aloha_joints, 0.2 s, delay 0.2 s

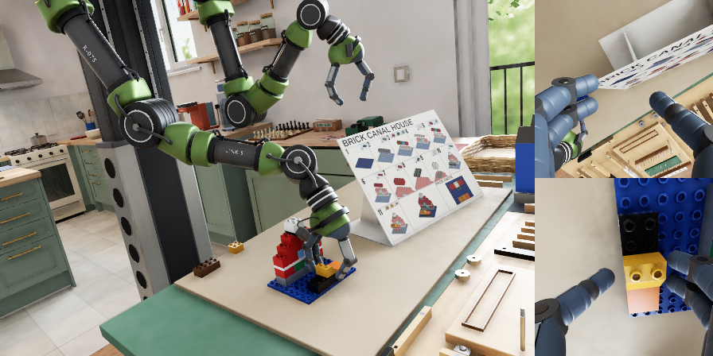R joints -30 19 55 -28 -47 -131, 545 9 50, -8 0 -100, -99 8 8, 46, tips 0 -17 145, 12 46 147, -12 46 147. L joints 9 1 135 -23 -101 -155, 438 320 376, 0 0 -100, 69 72 0, 46, tips 0 32 146, 12 -30 146, -12 -31 147. Torso joints 813. Base. Camera 1008 -574 467, -70 67 -25, 71 68 -17
[0.153, 0.020, 2.352, -0.408, -1.766, -2.698, 0.36, 0.000, 0.032, 0.146, 0.012, -0.030, 0.146, -0.012, -0.031, 0.147, -0.522, 0.323, 0.963, -0.482, -0.815, -2.292, 0.36, 0.000, -0.017, 0.145, 0.012, 0.046, 0.147, -0.012, 0.046, 0.147, 0.813, 0.000, 0.000, 0.000]

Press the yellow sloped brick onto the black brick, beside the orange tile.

[0.153, 0.020, 2.351, -0.408, -1.765, -2.698, 0.36, 0.000, 0.032, 0.146, 0.012, -0.030, 0.146, -0.012, -0.031, 0.147, -0.508, 0.333, 1.006, -0.404, -0.892, -2.372, 0.35, 0.000, -0.016, 0.145, 0.012, 0.045, 0.147, -0.012, 0.045, 0.147, 0.813, 0.000, 0.000, 0.000]
